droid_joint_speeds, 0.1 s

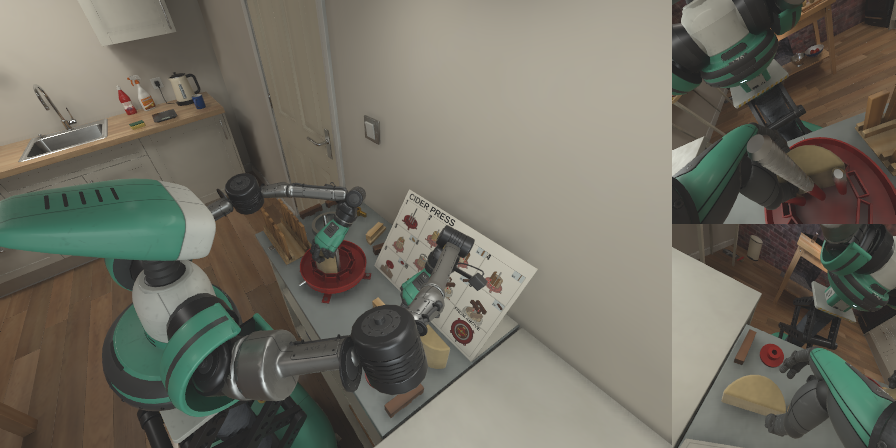R joints 129 52 -132 78 -51 106 45, 456 -366 137, 2 -14 -99, -91 41 -8, 62, tips 15 8 124, 24 86 125, 6 85 125, -10 40 66, -21 39 59. L joints 106 -1 -100 57 126 -115 -118, 451 -10 142, 3 20 -98, 100 -7 1, 33, tips 15 -21 124, 24 -72 125, 6 -67 125, -10 -43 56, -22 -41 51. Torso joints 220. Base. Camera 59 -579 831, 48 60 -64, 72 -69 -11

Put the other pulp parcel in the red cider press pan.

[-0.20, 0.00, -0.02, 0.02, -0.07, -0.21, -0.05, 0.35, 0.000, 0.000, 0.000, 0.000, 0.000, 0.000, 0.000, 0.000, 0.000, 0.000, 0.000, 0.000, 0.000, 0.000, 0.000, -0.04, 0.01, -0.01, 0.01, -0.03, 0.03, -0.01, 0.80, -0.002, 0.080, 0.039, 0.005, -0.057, 0.008, 0.004, -0.040, 0.021, 0.000, 0.000, 0.000, 0.000, 0.000, 0.000, 0.000, 0.000, 0.000, 0.00]
